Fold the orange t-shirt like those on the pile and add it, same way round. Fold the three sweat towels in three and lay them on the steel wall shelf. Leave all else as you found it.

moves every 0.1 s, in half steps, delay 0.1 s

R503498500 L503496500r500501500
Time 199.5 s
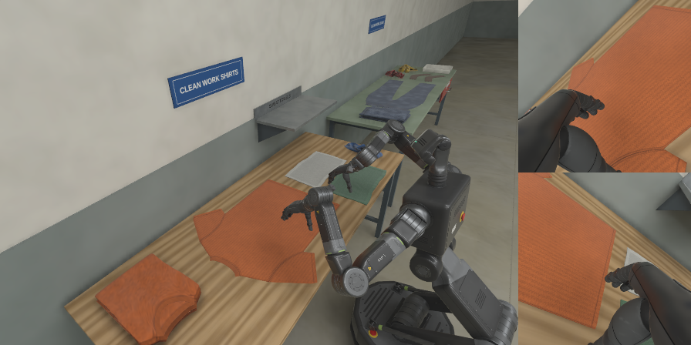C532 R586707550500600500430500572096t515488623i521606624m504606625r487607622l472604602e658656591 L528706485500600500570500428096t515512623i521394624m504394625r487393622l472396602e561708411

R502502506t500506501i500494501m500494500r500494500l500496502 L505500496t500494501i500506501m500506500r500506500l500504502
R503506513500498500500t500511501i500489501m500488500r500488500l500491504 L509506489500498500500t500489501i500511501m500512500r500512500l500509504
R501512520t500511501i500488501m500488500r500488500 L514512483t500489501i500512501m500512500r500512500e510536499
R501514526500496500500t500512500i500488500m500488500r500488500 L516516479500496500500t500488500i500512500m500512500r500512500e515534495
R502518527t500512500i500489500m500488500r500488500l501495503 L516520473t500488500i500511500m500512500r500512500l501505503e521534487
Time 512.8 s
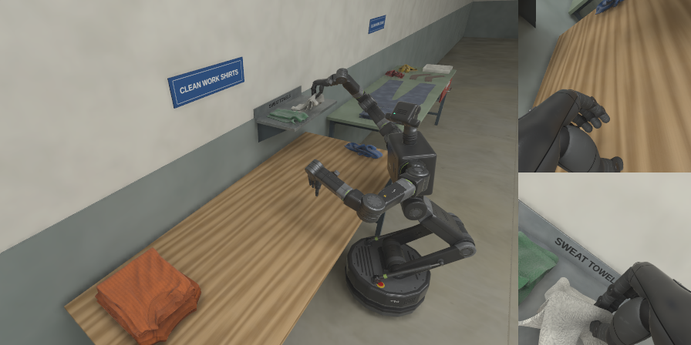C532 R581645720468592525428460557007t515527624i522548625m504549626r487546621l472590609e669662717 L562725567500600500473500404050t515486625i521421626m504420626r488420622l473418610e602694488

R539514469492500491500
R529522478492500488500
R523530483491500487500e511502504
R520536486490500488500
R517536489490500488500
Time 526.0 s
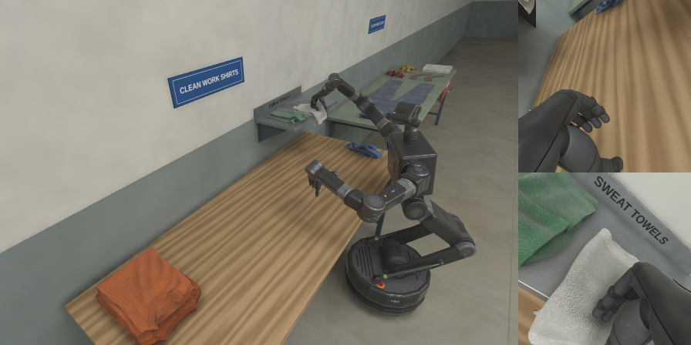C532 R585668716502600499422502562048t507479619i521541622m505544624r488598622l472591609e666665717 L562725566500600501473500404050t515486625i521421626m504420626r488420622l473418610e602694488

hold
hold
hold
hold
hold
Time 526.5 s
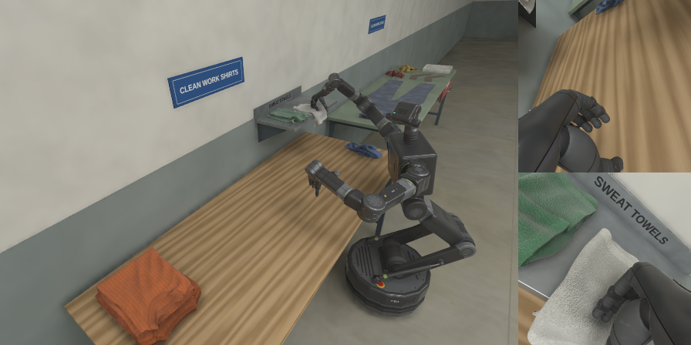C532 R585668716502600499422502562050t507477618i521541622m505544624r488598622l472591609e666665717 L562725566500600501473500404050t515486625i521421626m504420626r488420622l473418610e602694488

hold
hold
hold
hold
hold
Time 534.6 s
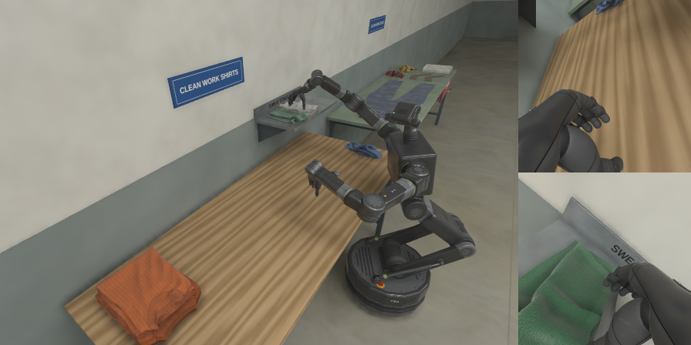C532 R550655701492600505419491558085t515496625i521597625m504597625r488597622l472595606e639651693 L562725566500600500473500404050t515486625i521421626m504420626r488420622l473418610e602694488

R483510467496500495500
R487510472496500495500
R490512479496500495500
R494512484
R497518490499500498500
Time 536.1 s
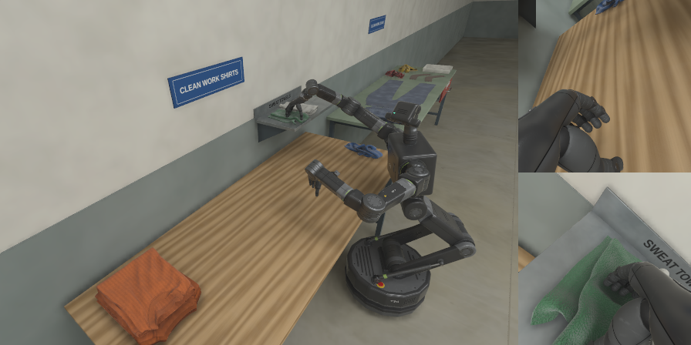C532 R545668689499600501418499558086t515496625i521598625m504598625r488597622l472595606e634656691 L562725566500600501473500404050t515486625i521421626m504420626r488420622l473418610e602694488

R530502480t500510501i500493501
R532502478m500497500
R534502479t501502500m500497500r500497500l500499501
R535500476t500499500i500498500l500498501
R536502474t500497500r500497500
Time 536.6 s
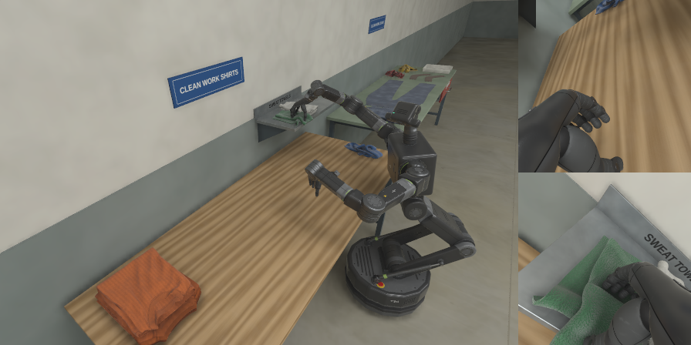C532 R552668683499600501418499558072t515506626i521592626m504594625r488592622l472592608e638656696 L562725566500600501473500404050t515486625i521421626m504420626r488420622l473418610e602694488

R536502474t500496499i500499500
R536500477t500496499m500500501
R534500479i500500499
R532500478t500494499i500505499m500504500r500508500l500507497
R529502478i500506499m500504500r500510499
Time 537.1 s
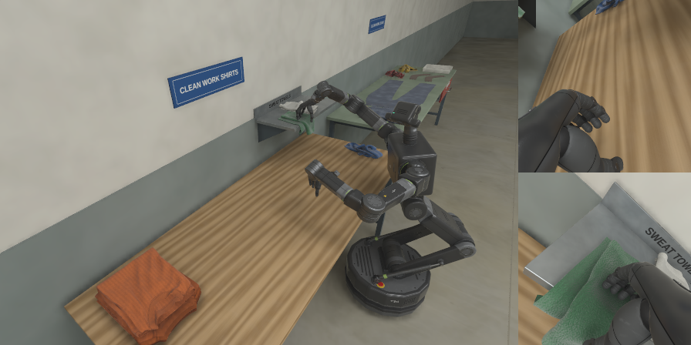C532 R560668677499600501418499558076t515501625i521592626m504593625r488589622l472590609e642656699 L562725566500600501473500404050t515486625i521421626m504420626r488420622l473418610e602694488

R527502482i500505500m500504500
R522500486
R519500489i500500501r500501500
R512500492m501498501r500499501
Ri500498501m501497501
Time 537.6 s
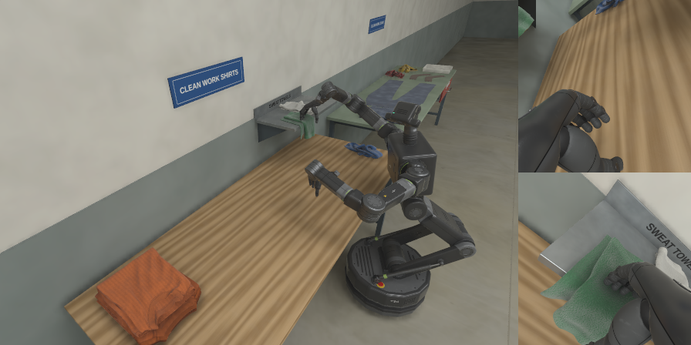C532 R566668672499600501418499558088t515497624i521599625m504600625r488599621l472597606e643656700 L562725566500600501473500404050t515486625i521421626m504420626r488420622l473418610e602694488

hold
Ri500497500m500496500
Rm500496500
Ri500497500m500495500
hold
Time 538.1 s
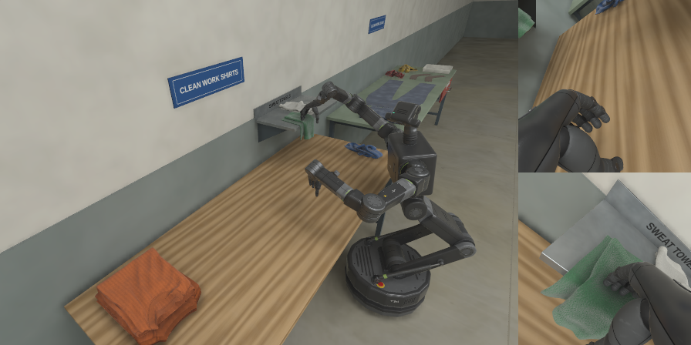C532 R566668672499600501418499558086t515497624i521598625m504598625r488598622l472597606e643656700 L562725566500600500473500404050t515486625i521421626m504420626r488420622l473418610e602694488

hold
hold
hold
hold
hold
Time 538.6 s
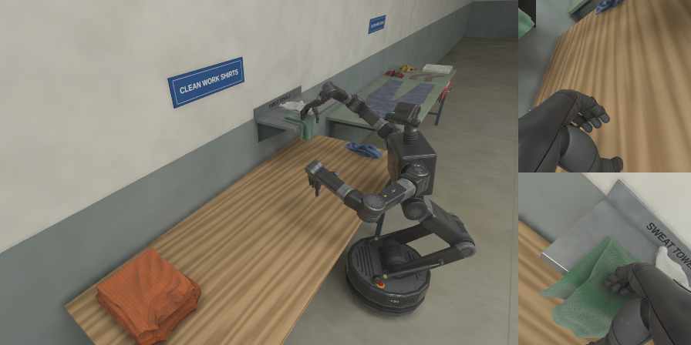C532 R566668672499600501418499558085t515497624i521596625m504597625r488598622l472597606e643656700 L562725566500600501473500404050t515486625i521421626m504420626r488420622l473418610e602694488

hold
hold
hold
hold
Rm500498501
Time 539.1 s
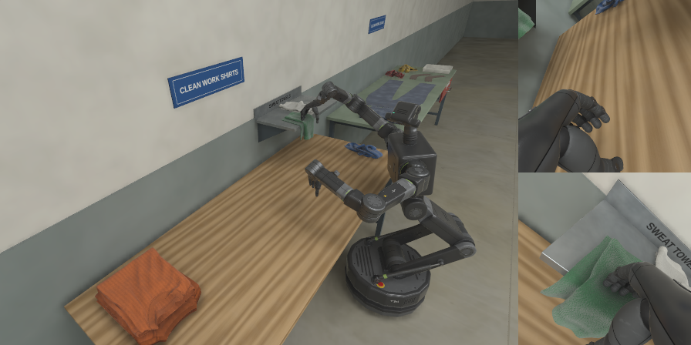C532 R566668672499600501418499558085t515497624i521596625m504597625r488598622l472597606e643656700 L562725566500600501473500404050t515486625i521421626m504420626r488420622l473418610e602694488

hold
hold
Ri500500501
hold
R501502502
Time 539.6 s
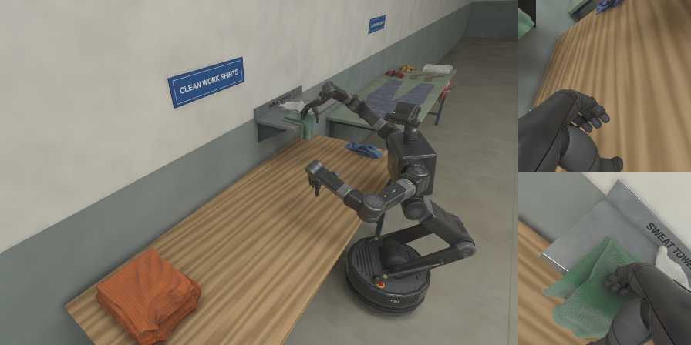C532 R566668672499600501418499558085t515497624i521597626m504597626r488598622l472597606e643656700 L562725566500600501473500404050t515486625i521421626m504420626r488420622l473418610e602694488

R497502505
R491502508i501500499
R486502512
R485502513
R482502516i500502499m499501499
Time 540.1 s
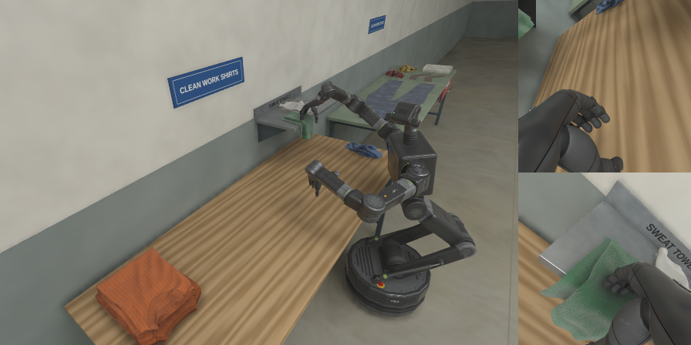C532 R565668673499600501418499558083t515497624i521595626m504594626r488598622l472597606e643656700 L563725566500600501473500404050t515486625i521421626m504420626r488420622l473418610e602694488

R480502517m499502499e494496492
R480502520i500503499
R478500521m500503500
R476502521i500502500
R473502521m500503500
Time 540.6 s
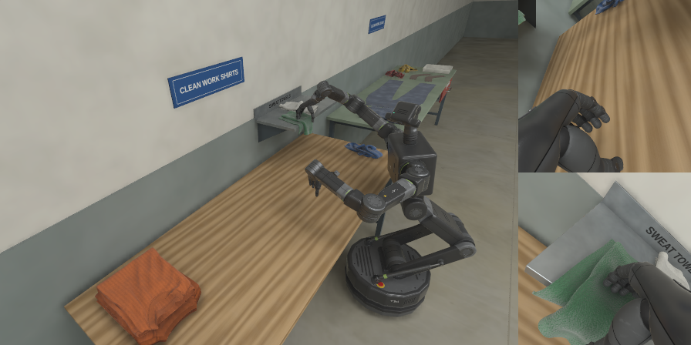C532 R560668677499600500418499558084t515497624i521596625m504595625r488598622l472597606e641656698 L562725566500600501473500404050t515486625i521421626m504420626r488420622l473418610e602694488

R473500521
R474500522m500503501
R473502523
R473502523
R474502522
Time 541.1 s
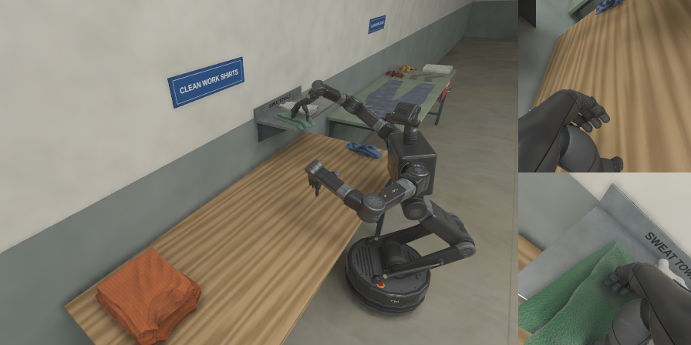C532 R552668683500600500418499558085t515497624i521598625m504597625r488598622l472597606e638656695 L562725566500600501473500404050t515486625i521421626m504420626r488420622l473418610e602694488

R474502522i500499500
R473502523i500499501
R473502523
R476502521
R477502519
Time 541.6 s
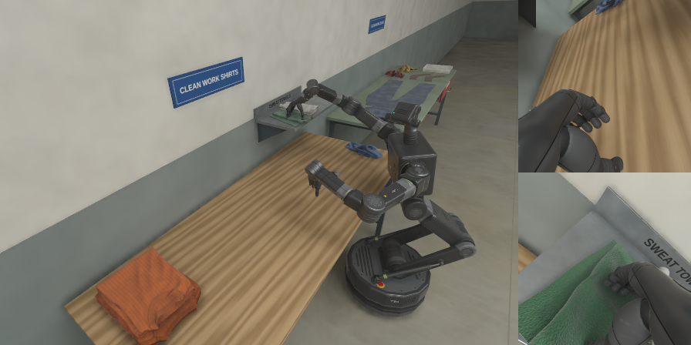C532 R545668688500600500418500558085t515496624i521597626m504597626r488598622l472597606e634656691 L562725566500600501473500404050t515486625i521421626m504420626r488420622l473418610e602694488

R479502518
R480504517t501501501
R485504516
R486502515
R488502513
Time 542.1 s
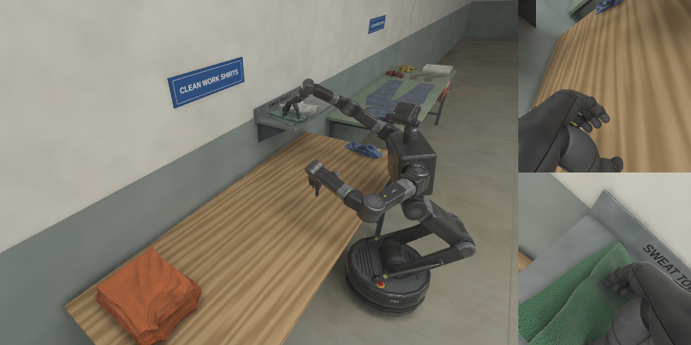C532 R540668692500600500418500558085t515497625i521597626m504597626r488598622l472597606e630656686 L562725566500600501473500404050t515486625i521421626m504420626r488420622l473418610e602694488

R491500511501502502500
R500490506504502505500i500500499
R507478502508500509500t500501499
R514466498509500513500e522488523
R520460496511500517500t500500499m500499499e529486528
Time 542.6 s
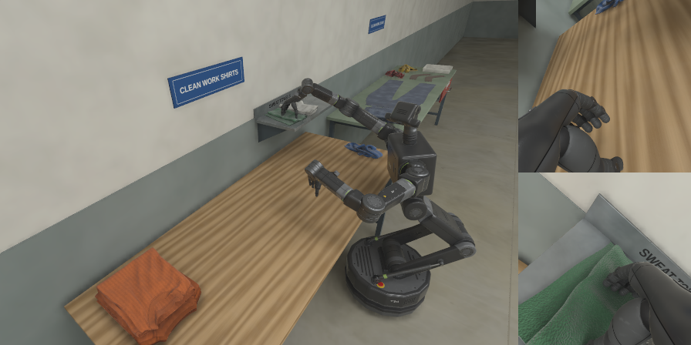C532 R538666694497600503419496558085t515497625i521596625m504598626r488598622l472597606e629655685 L562725566500600501473500404050t515486625i521421626m504420626r488420622l473418610e602694488

R527456495511498519500
R533456496513498521500
R540454495514496522500m500499500
R546460492515496521500
R552468493513494518500
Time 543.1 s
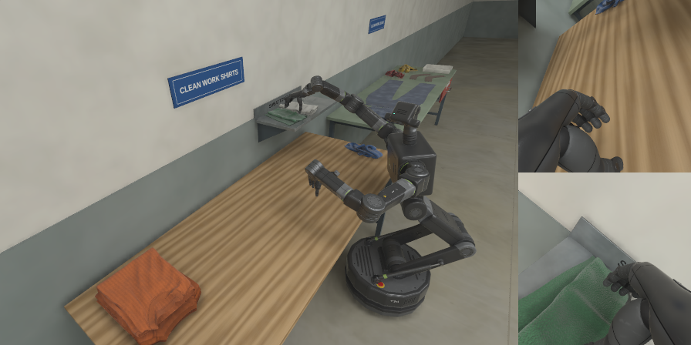C532 R544655693480597514420475555084t515497624i521597625m504597625r488598622l472597606e639653695 L562725566500600501473500404050t515486625i521421626m504420626r488420622l473418610e602694487

R557472493510494518500
R566478494507492515500e553506544
R571480494508492512500e555504540
R574484492505490509500
R574488492504490507500
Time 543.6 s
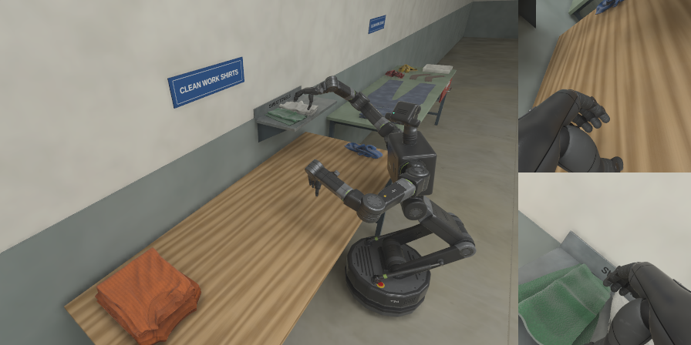C532 R557649692465591521422459548084t515497624i521597625m504597625r488598622l472597606e653654706 L562725566500600501473500404050t515486625i521421626m504420626r488420622l473418610e602694488

R571490494504490505500
R566492494503490503500
R557494493501492502500
R546496495500494500500
R526498496500496500500
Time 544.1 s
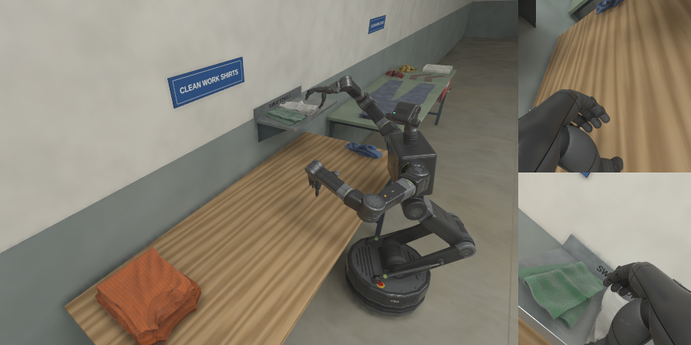C532 R575646690458588521421453539084t515497624i521597625m504597625r488598622l472597606e665659714 L562725567500600500473500404050t515486625i521421626m504420626r488420622l473418610e602694488

hold
hold
hold
R513498502500498500500t500504500i500497500m500498500l500502499
R525498508500496500500t500509500i500491500m500492500r500494500l500498501
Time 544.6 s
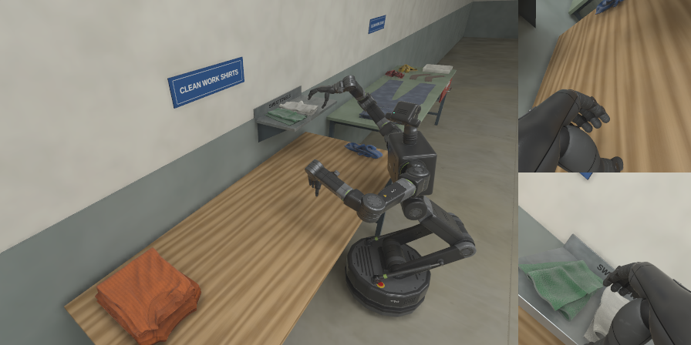C532 R578646689457588520420453538084t515497624i521597625m504597625r488598622l472597606e667660715 L562725567500600500473500404050t515486625i521421626m504420626r488420622l473418610e602694488

R539498514499494498500t499514500i500486500m500487500r500489500l500494503e534512515
R548502519499492498500t499514500i500486500m500488500r500489500
R559506523499490498500t500511500i500489500m500488500r500489500l500492503
R570510527499488496500t500504500i500494500m500495500r500489500l500489501
R581516533498484494500t500503500i500497500m500495500r500495500l500488501
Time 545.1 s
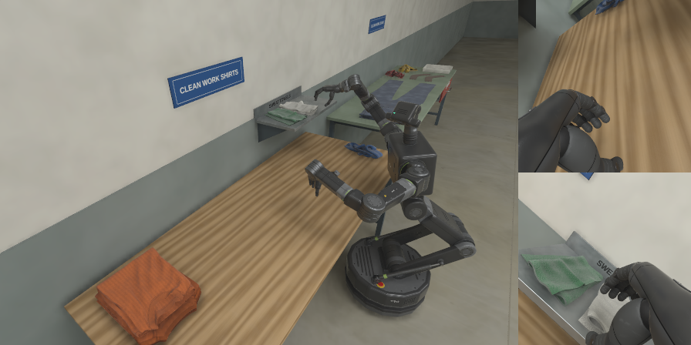C532 R588647693457589517418454533053t515513624i521580625m504582625r488585622l472591609e675664719 L563725566500600501473500404050t515486625i521421626m504420626r488420622l473418610e602694488

R588522541498482494500t500499500m500500501r500496500
R588528548499482493500t500505500i500497500m500498500
R584532552498484491500t500499500i500501500m500499500
R577540553497484490500t500505500i500498500m500498499
R570548554498484488500t500500501i500501500m500499500
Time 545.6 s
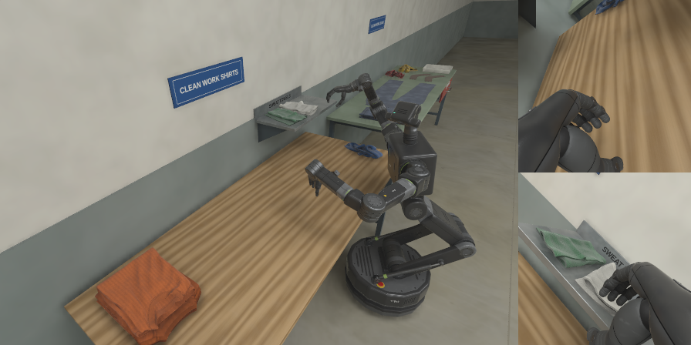C532 R610654704460591510411459521045t515517624i521576625m504578625r488578622l472579610e693679724 L563725567500600500473500404050t515486625i521421626m504420626r488420622l473418610e602694488

R563556552500484487500
R560560549498486486500t500499500
R556566547498488486500
R553570547498488486500e544552486
R549574545498488486500e541552486
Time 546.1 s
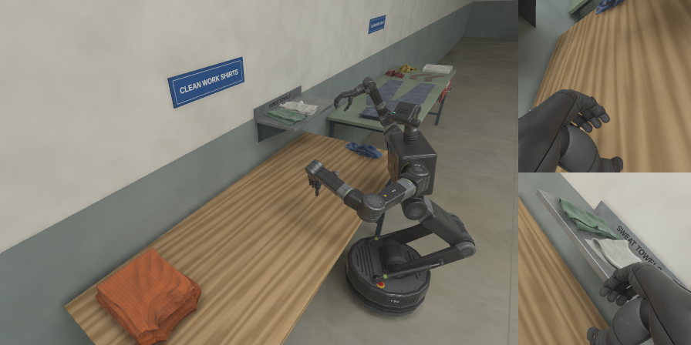C532 R626670717469595503405469510045t515517625i521577625m504577625r488578622l472579610e708694723 L563725567500600500473500404050t515486625i521421626m504420626r488420622l473418610e602694488

R549576545498488486500e541550483
R548578543501490486500e541544481
R548578541501490486500e540542479
R547578539500490487500e539538478
R544578539500490487500e534532479
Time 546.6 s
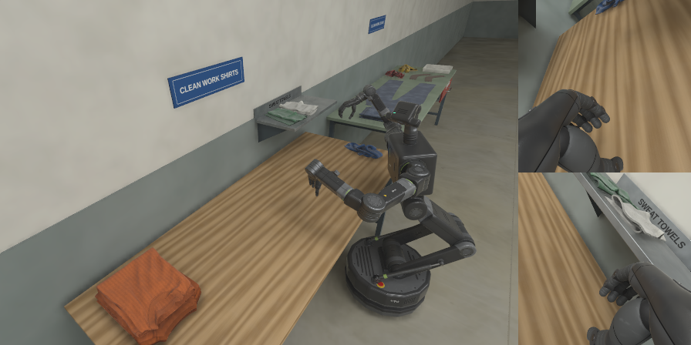C532 R639690729481598500402481500045t515517624i521577625m504577625r488578622l472579610e719707718 L563725567499600500473500404050t515486625i521421626m504420626r488420622l473418610e602694488

R541582539501492489500e533532477
R540584534502492487500e530530477
R539584533501492489500e532528476
R537584531502492490500e527524477
R532580528502494490500e524520479
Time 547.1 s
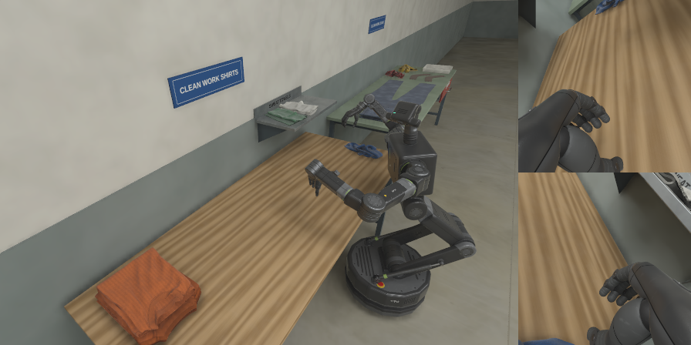C532 R650710738491600499401491492045t515517624i521577625m504577625r488578622l472579610e728715712 L563725567499600500473500404050t515486625i521421626m504420626r488420622l473418610e602694488

R526570525503496492500e517518483
R521560519502496493500
R517546514500496494500
R512534511
R508522506502500499500
